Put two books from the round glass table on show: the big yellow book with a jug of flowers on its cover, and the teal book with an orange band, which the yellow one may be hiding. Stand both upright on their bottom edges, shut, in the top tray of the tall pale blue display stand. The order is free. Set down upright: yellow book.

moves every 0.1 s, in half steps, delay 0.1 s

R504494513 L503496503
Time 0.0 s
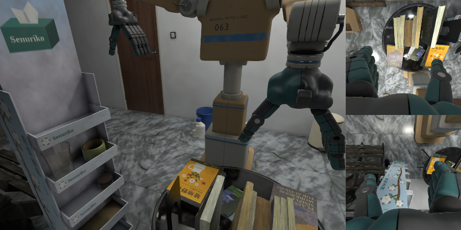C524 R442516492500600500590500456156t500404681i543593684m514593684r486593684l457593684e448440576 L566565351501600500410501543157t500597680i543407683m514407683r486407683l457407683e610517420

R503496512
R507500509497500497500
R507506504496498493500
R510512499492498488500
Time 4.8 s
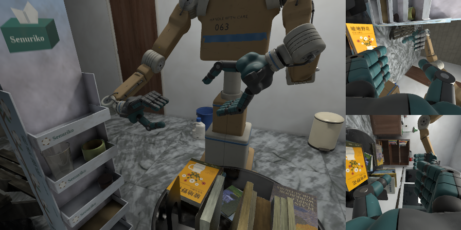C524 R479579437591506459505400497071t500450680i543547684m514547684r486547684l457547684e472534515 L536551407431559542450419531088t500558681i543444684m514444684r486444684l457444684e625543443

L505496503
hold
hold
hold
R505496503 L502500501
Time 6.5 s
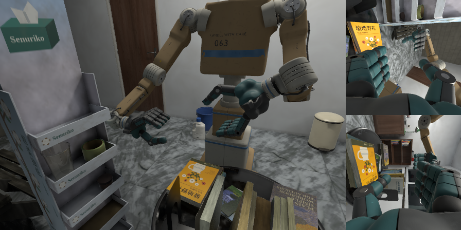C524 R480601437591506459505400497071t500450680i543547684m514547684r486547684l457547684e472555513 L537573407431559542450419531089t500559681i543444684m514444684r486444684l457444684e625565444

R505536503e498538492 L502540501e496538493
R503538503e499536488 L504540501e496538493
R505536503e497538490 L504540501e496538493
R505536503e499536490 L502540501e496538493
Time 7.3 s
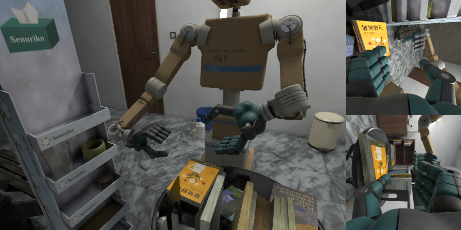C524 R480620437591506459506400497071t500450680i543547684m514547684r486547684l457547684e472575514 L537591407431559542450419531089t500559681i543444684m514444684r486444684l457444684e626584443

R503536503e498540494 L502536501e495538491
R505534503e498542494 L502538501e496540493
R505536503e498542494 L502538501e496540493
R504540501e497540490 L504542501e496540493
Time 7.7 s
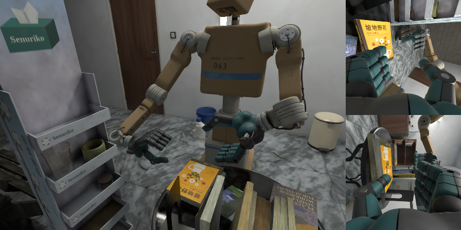C524 R480628437591506459506400497071t500450680i543547684m514547684r486547684l457547684e472585516 L537600407431559542450419531089t500559681i543444684m514444684r486444684l457444684e626594443

R504540501e497540490 L502542501e496542493
R504538501e498542492 L502540501e496542493
R503538503e499544496 L502538501e496542493
R503538503e499544496 L502540501e498542492
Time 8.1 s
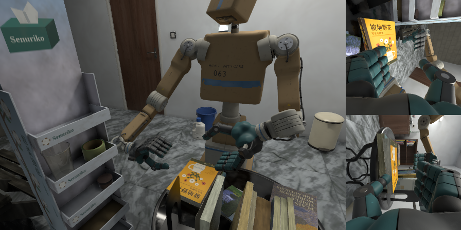C524 R480638437591506459506400497071t500450680i543547684m514547684r486547684l457547684e472595516 L537610407431559542450419531089t500559681i543444684m514444684r486444684l457444684e626604443

R502536501e498542494 L502540501e496542493
R502532501e498544499 L502536501e497540490
R502526501e498548507 L502528501e497538488
R502516501e499534502 L502516501500500500500e497526488
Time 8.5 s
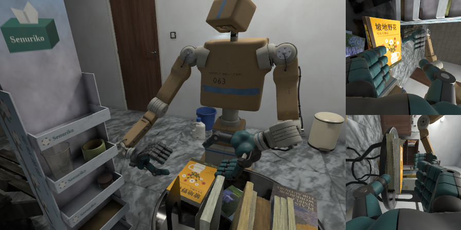C524 R480647437591506459506400497071t500450680i543547684m514547684r486547684l457547684e472606519 L537618407431559542450419531089t500559681i543444684m514444684r486444684l457444684e626613442

R502508501e498516494 L502508501e496512493
Re499498488
hold
hold
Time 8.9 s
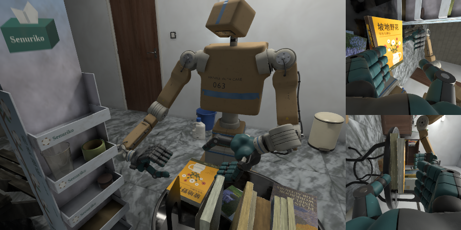C524 R480649437591506459506400497071t500450680i543547684m514547684r486547684l457547684e472609520 L537620407431559542450419531089t500559681i543444684m514444684r486444684l457444684e626615441

R510498499 L502520499
R518498497 L499542498
R521498494501502502500 L499552498
R519498494 L499552498
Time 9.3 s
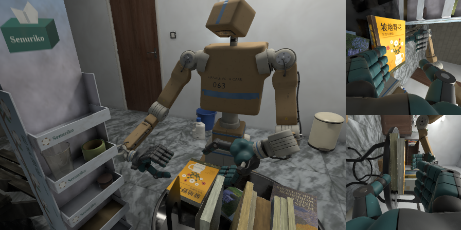C524 R482649436591507459506400497071t500450680i543547684m514547684r486547684l457547684e473610521 L536627407431558543450419531089t500559681i543444684m514444684r486444684l457444684e626617443

R518498497 L502550499
R517498495 L501544502
R515498496 L502534501
R513498496 L501526502
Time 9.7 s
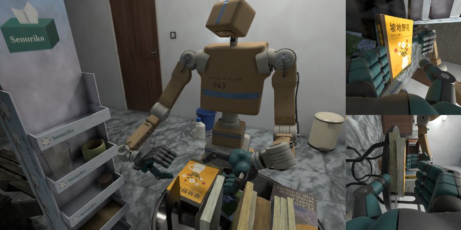C524 R485649435591507458506400497071t500450680i543547684m514547684r486547684l457547684e475612522 L536637407431558543450419531089t500559681i543444684m514444684r486444684l457444684e625618447

L494512508499500498500
L485502515
L478496519500502500500
L472496525500504500500
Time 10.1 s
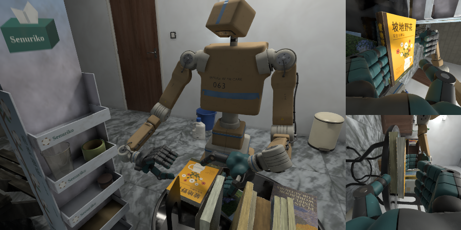C524 R486649435591507458506400497071t500450680i543547684m514547684r486547684l457547684e475612522 L533639410432559543450419531090t500559681i543444684m514444684r486444684l457444684e622619449

L463496531500510500500
L458496535501514502500
R502492501 L456496534501518502500
R502486501 L456498529500520500500
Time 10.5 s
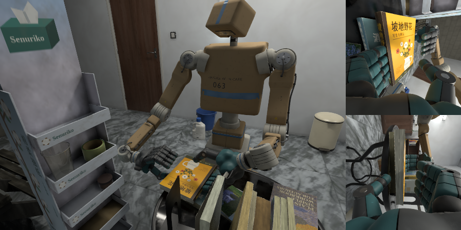C524 R486649435591507458506400497071t500450680i543547684m514547684r486547684l457547684e475612522 L523639416437559550454419537090t500559681i543444684m514444684r486444684l457444684e612618450

R502484501 L458496527500522500500
R502488501 L463496523500520500500
R502492501 L468496520500518500500i500500499
L475498515500514500500
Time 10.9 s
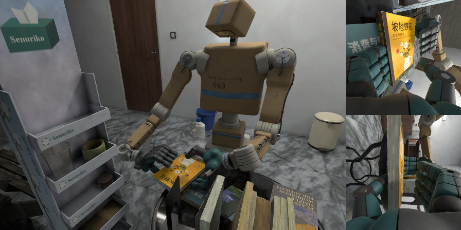C524 R486647435591507458506400497071t500450680i543547684m514547684r486547684l457547684e475612523 L515639421445559559459419543090t500559681i543444684m514444684r486444684l457444684e602613448

L482498511501510502500
L492496509501506502500
R504494501 L503494503500500500500
L515492496500492500500m500500499
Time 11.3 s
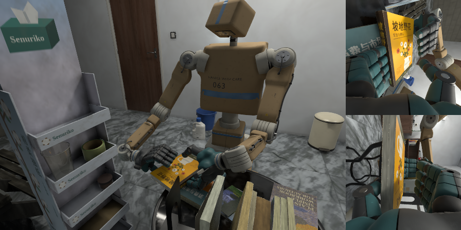C524 R486647435591507458506400497073t500448680i543547684m514547684r486547684l457547684e475612523 L514639422446559560460419544090t500559681i543444684m514444684r486444684l457444684e599612447

L528486490500486500500
L539480483501482502500m500500499
Rt500502500 L547474476501480502500m500499500
L554468470502480499500m500500501
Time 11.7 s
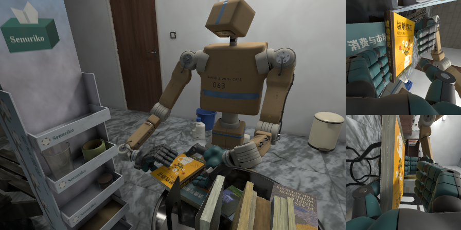C524 R486647435591507458506400497073t500448680i543547684m514547684r486547684l457547684e475612523 L522635417438559552455419538090t500559681i543444683m514444683r486444683l457444683e608616449

Rt500503500 L560464464502486499500m500500501
L562466461m500500501
L555472466m500501500
L546476470m500501500
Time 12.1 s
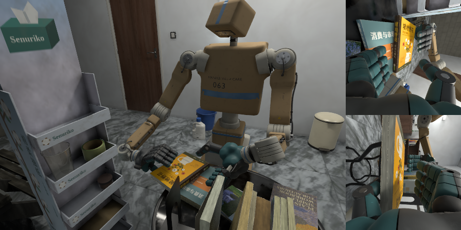C524 R486647435591507458506400497073t500448680i543547684m514547684r486547684l457547684e475612523 L534629409436559550453419536090t500559681i543444684m514444684r486444684l457444684e619615443

Rt500504501 L527486484m500501500
Lm500501500
Lm500501500
Rt500504500 Lm500501500
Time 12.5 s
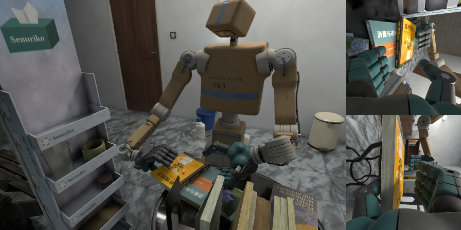C524 R486647435591507458506400497072t500449681i543547684m514547684r486547684l457547684e475612523 L536628408436559550453419536090t500559681i543444684m514444684r486444684l457444684e622614440

Rt500502499i500489500m500489500r500489500l500489500 L502496501m500501500
Ri500494503m500494503r500494503l500494503 Lm500501500
Ri500484498m500484498r500484498l500484498 Lm500501500
Rt500499500i500484497m500484497r500484497l500484497 Lm500501500
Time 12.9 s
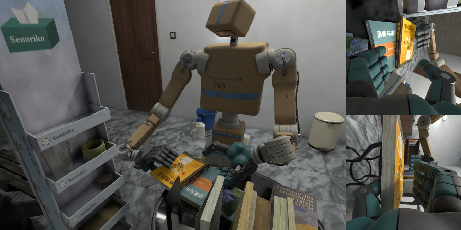C524 R486647435591507458506400497063t500449680i543538685m514538685r486538685l457538685e475612523 L536628408436559550453419536090t500559681i543444684m514444684r486444684l457444684e622614440

Rt500518501i500484497m500484497r500484497l500484497 Lm500501500
Rt500518501i500485496m500485496r500485496l500485496 Lm500501500
Ri500485495m500485495r500485495l500485495 Lm500501500
Ri500485495m500485495r500485495l500485495 Lm500501500
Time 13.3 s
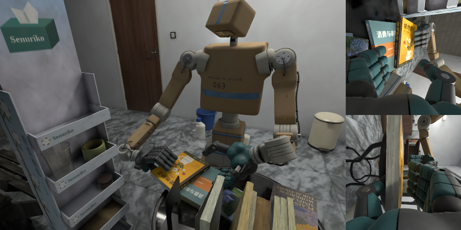C524 R486648435591507458506400497034t500458682i543518680m514518680r486518680l457518680e475612523 L536628408436559550453419536090t500559681i543444684m514444684r486444684l457444684e622614440

Ri500486494m500486494r500486494l500486494 Lm500501500
Ri500486493m500486493r500486493l500486493 Lm500501500
Ri500486493m500486493r500486493l500486493 Lm500501500
Ri500487492m500487492r500487492l500487492 Lm500501500
